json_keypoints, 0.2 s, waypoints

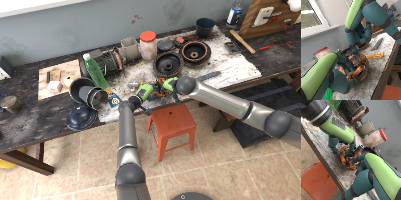R 639 2 79, 7 -18 -98, 94 34 0, 69, tips 15 -12 123, 17 100 125, 6 44 74, -10 40 66, -22 39 59. L 700 68 34, 27 -51 -81, -65 53 -55, 21, tips 16 -30 124, 23 -65 125, 5 -67 125, -10 -43 56, -22 -42 51. Camera 161 197 779, 56 -10 -82, -25 -97 -5
{"right": {"points": [631.3, 23.8, 196.7, 597.5, -13.4, 79.0, 681.0, 16.8, 79.0], "thumb": [15.1, -12.2, 123.0], "index": [16.6, 99.6, 125.0], "middle": [6.0, 43.6, 74.2], "ring": [-9.8, 39.9, 66.1], "little": [-21.7, 39.2, 59.4]}, "left": {"points": [667.3, 129.5, 132.0, 686.8, 78.8, 23.1, 713.3, 57.1, 45.7], "thumb": [15.7, -29.9, 123.8], "index": [23.1, -64.6, 125.2], "middle": [5.3, -67.4, 124.6], "ring": [-10.3, -42.9, 56.2], "little": [-21.9, -41.6, 50.8]}}

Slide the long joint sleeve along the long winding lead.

{"right": {"points": [635.1, 13.9, 205.8, 601.1, -23.4, 88.2, 684.9, 6.9, 88.1], "thumb": [14.9, -12.0, 123.1], "index": [16.0, 101.9, 125.0], "middle": [5.9, 43.3, 74.7], "ring": [-9.8, 40.1, 66.2], "little": [-21.4, 38.9, 60.0]}, "left": {"points": [667.3, 129.9, 131.5, 691.9, 75.2, 26.7, 709.0, 61.3, 41.3], "thumb": [21.3, -65.0, 107.7], "index": [21.3, -45.2, 118.0], "middle": [5.0, -49.8, 116.1], "ring": [-10.4, -43.2, 56.1], "little": [-21.6, -41.6, 50.7]}}
